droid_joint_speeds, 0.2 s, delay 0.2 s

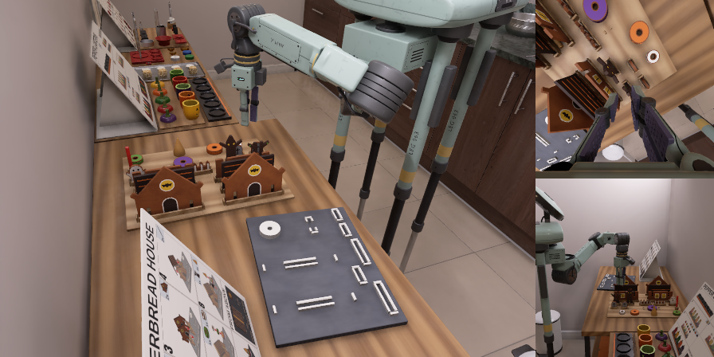R joints -45 112 63 125 57 97 -29, 528 -143 162, 0 0 -100, -85 -53 0, 21. Torso joints 575. Base. Camera 1081 579 618, -53 -61 -59, -77 64 3

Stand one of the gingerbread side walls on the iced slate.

[-0.12, 0.02, 0.10, -0.08, 0.04, -0.03, -0.54, 0.82, -0.005, 0.000, 0.000, 0.00]
